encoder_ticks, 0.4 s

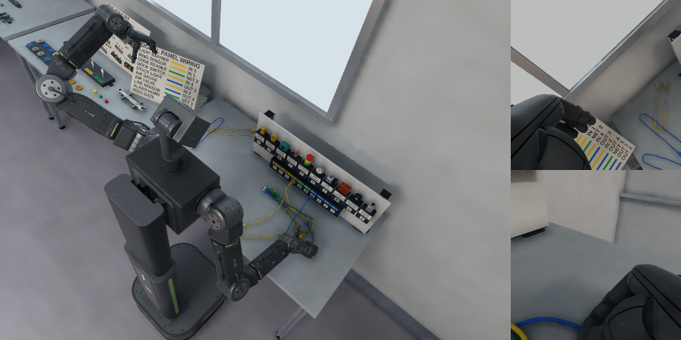R joints -19 23 12 103 -7 -48 95, 430 -442 12, 57 15 -81, 25 -97 0, 0, tips 14 33 105, 14 45 106, 5 37 62, -8 34 56, -18 32 50. L joints 48 132 -14 105 130 -81 2, 288 445 587, 0 0 -100, -100 0 0, 81, tips 13 10 103, 18 -89 104, 3 -90 105, -11 -90 102, -24 -88 86. Torso joints 797. Base. Camera -333 -537 1390, 52 32 -79, 65 -75 13
1837,2308,2187,3219,1965,1503,3133,0,14,33,105,14,45,106,5,37,62,-8,34,56,-18,32,50,2591,3548,1889,3238,3528,1129,2070,81,13,10,103,18,-89,104,3,-90,105,-11,-90,102,-24,-88,86,797,0,0,2048

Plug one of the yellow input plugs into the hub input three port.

1839,2307,2186,3217,1963,1505,3133,0,14,50,101,16,29,100,5,37,60,-8,34,54,-18,33,49,2590,3548,1890,3238,3528,1129,2070,81,13,10,103,18,-89,104,3,-90,105,-11,-90,102,-24,-88,86,797,0,0,2048
